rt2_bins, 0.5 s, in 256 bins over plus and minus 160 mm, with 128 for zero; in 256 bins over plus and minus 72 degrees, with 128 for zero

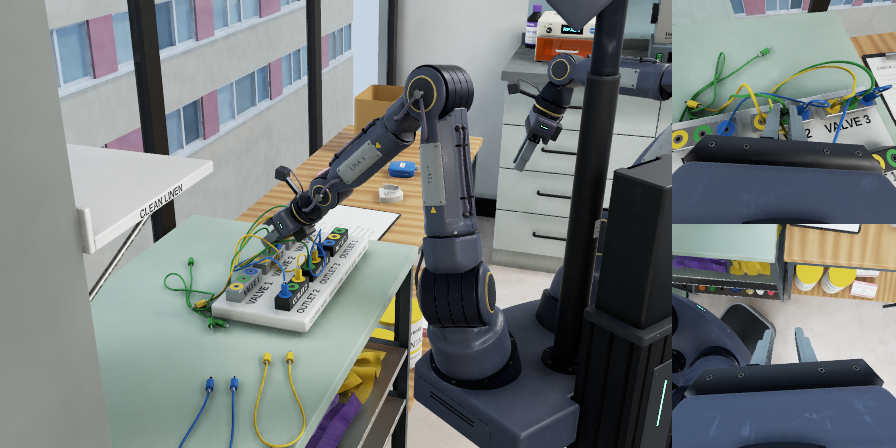R 332 -239 211, 26 26 -93, 71 -71 0, 30. L 533 289 92, 69 23 -68, 32 -95 0, 11. Base. Camera -786 1046 788, 75 -53 -40, -58 -82 -1

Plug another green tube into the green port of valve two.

0 128 128 128 128 128 128 185 128 128 120 128 129 128 254 128 128 128
